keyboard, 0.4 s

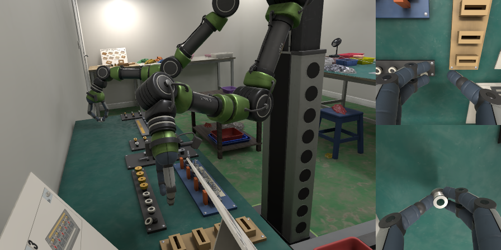R -486 402 1411, 4 100 1, 95 -5 32, 11, tips 0 -13 144, 12 15 147, -12 15 147. L -65 351 566, 0 100 0, 21 0 -98, 26, tips 0 22 146, 12 -21 147, -12 -21 147. Base. Camera 450, -2 31 95, 100 6 0

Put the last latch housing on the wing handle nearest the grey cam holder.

R> d57 r41 s65 q8 x11
